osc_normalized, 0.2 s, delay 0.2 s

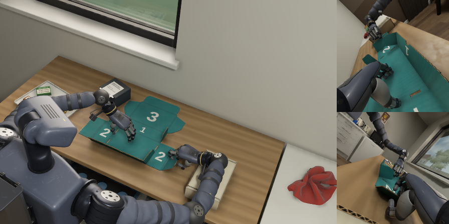R 566 -206 810, -3 51 -86, -6 86 51, 15, tips 17 25 106, 17 66 108, 6 44 74, -10 40 66, -21 39 59. L 560 80 796, 2 -1 -100, -14 99 -1, 74, tips 8 -2 124, 19 -91 125, 3 -90 125, -12 -84 122, -28 -87 110. Base. Camera -410 -649 2160, 64 33 -70, 52 -85 8

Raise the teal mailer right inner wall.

[0.000, 0.000, 0.000, 0.000, 0.000, 0.000, 0.89, 0.006, 0.012, 0.000, 0.008, -0.018, 0.001, 0.000, 0.000, 0.000, 0.000, 0.000, 0.000, 0.000, 0.000, 0.000, 0.000, 0.000, 0.000, 0.000, 0.000, 0.000, -0.22, 0.000, 0.000, 0.000, 0.000, 0.000, 0.000, 0.000, 0.000, 0.000, 0.000, 0.000, 0.000, 0.000, 0.000, 0.000, 0.000, 0.000, 0.000]
